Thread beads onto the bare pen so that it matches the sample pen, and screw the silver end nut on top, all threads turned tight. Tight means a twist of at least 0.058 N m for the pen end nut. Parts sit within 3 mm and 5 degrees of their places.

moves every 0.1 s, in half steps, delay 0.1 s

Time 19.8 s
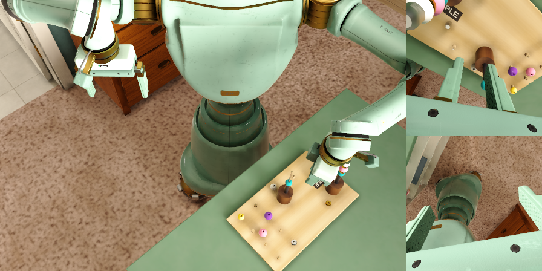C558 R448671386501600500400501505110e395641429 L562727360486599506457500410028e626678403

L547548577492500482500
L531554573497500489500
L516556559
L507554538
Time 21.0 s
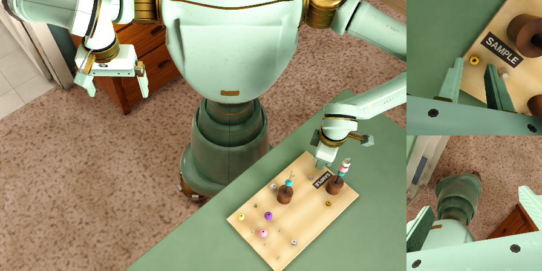C558 R448671386501600500400501505110e395641429 L573749380500600501457500410028e637685416

L500524500
L500520500
L500514500
L499508502
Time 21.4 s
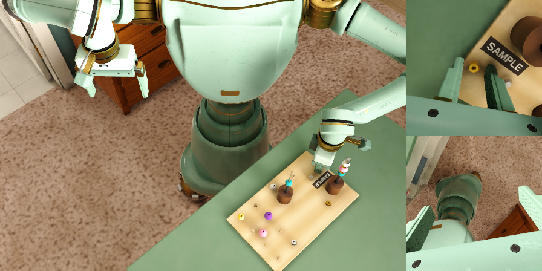C558 R448671386501600500400501505110e395641429 L573754380500600500457500410028e636688415

hold
hold
L500500500500500500472
hold
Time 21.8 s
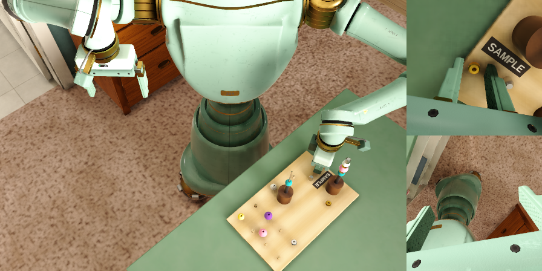C558 R448671386501600500400501505110e395641429 L573755380500600500457500410028e636689415

hold
hold
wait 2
L496476498
L490450493
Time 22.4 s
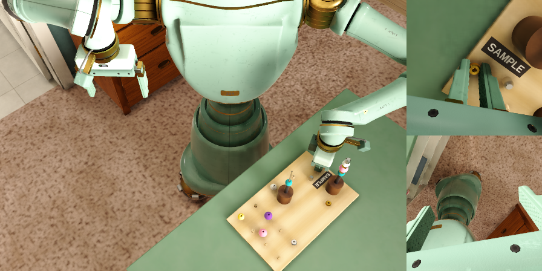C558 R448671386501600500400501505110e395641429 L573755380500600500457500410014e636689415

L479432484
L468422476
L460418469
L456418467
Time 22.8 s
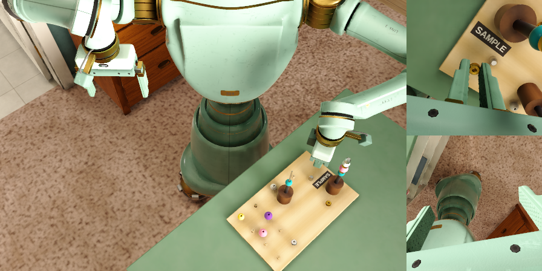C558 R448671386501600500400501505110e395641429 L569741377500600500457500410014e633682411

L454422464
L452426463499500502500
L449428459
L447432458
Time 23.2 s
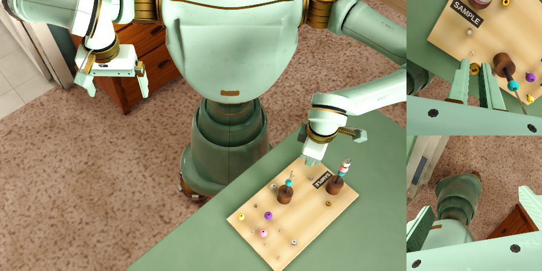C558 R448671386501600500400501505110e395641429 L559724369500600500457500410014e624673401

L447442460
L451456465
L465484472
L477508483
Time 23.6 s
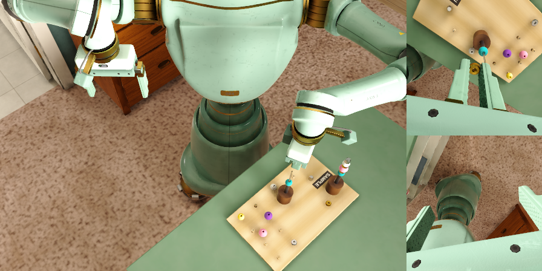C558 R448671386501600500400501505110e395641429 L548711359500600500457500410014e611665394

L490510493
hold
hold
hold
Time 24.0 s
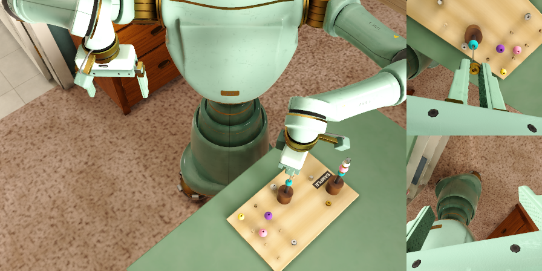C558 R448671386501600500400501505110e395641429 L545712357499600500457500410014e608665392

L504508502497500501500
L506514501
L506512501497500501500
L502506501
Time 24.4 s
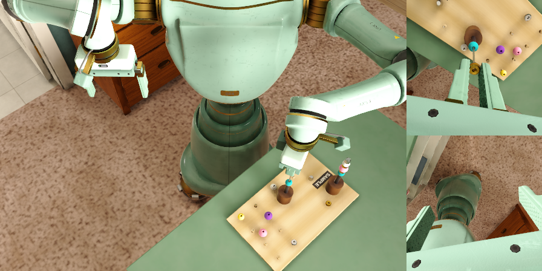C558 R448671386501600500400501505110e395641429 L546714357499600499457498410014e609667392

L499506502
L499508502
L499510502
L502512501
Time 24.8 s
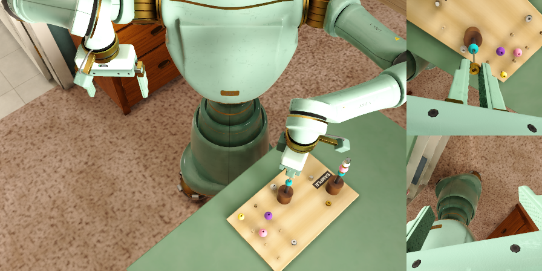C558 R448671386501600500400501505110e395641429 L546716357499600498457498410014e610668393

L502516501
L499524502
L499534502
L500542500
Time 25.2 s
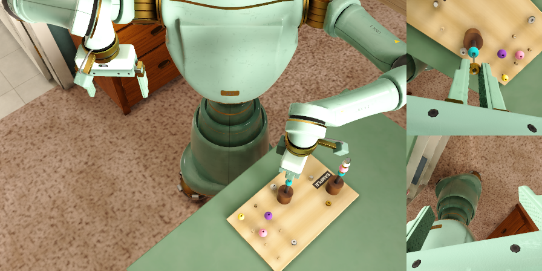C558 R448671386501600500400501505110e395641429 L546720357499600498457498410014e610671392

L500536500
L501526503
L501514503
L500508500
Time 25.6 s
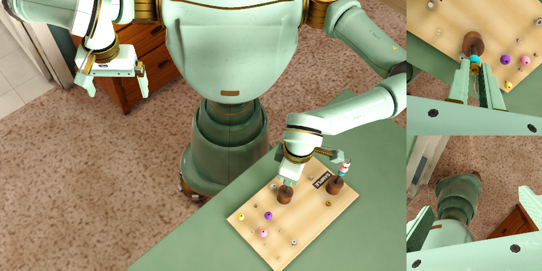C558 R448671386501600500400501505110e395641429 L546728357499600498457498410014e610676392

L500504500
L500502500
hold
L501500503
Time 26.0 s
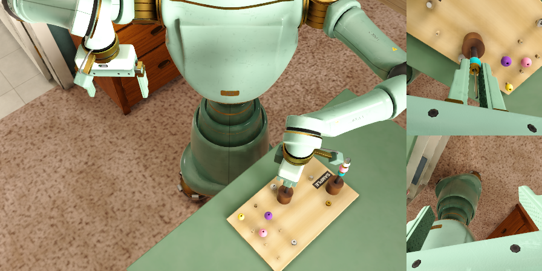C558 R448671386501600500400501505110e395641429 L546729357499600498457498410014e610676392

hold
hold
L500500500500500500514
hold
